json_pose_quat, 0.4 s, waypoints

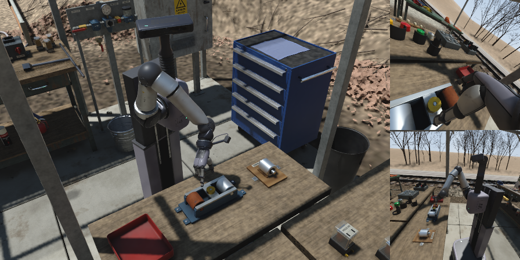R 450 -189 995, 27 -2 -96, 25 -96 9, 55, tips 13 -7 104, 13 83 106, 5 37 63, -8 34 56. Base. Camera 1052 -826 1870, -58 56 -59, 72 69 -4
{"arm": {"position": [0.450, -0.189, 0.995], "rotation": [0.028, 0.982, 0.131, 0.136], "gripper": 0.055, "thumb": [0.013, -0.007, 0.104], "index": [0.013, 0.083, 0.106], "middle": [0.005, 0.037, 0.063], "ring": [-0.008, 0.034, 0.056]}, "base": [0.000, 0.000, 0.000]}

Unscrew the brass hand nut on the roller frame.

{"arm": {"position": [0.454, -0.187, 0.982], "rotation": [0.020, 0.994, -0.046, 0.098], "gripper": 0.028, "thumb": [0.013, 0.013, 0.095], "index": [0.013, 0.066, 0.095], "middle": [0.005, 0.037, 0.062], "ring": [-0.008, 0.034, 0.055]}}
